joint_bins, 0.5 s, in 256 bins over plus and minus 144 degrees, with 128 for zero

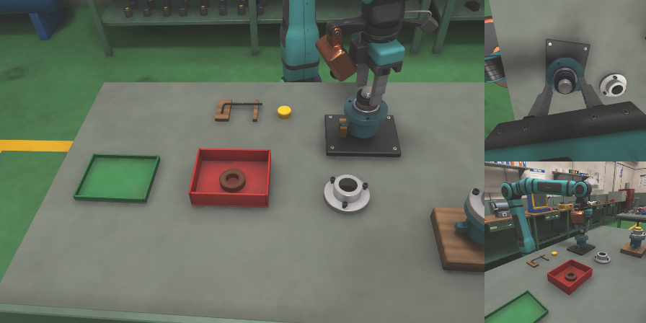R joints -20 -15 111 0 84 86, 476 149 129, 0 0 -100, 92 40 0, 52. Camera 1178 55 662, -67 -16 -73, -16 98 -7

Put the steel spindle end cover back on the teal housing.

132 135 123 128 126 124 144
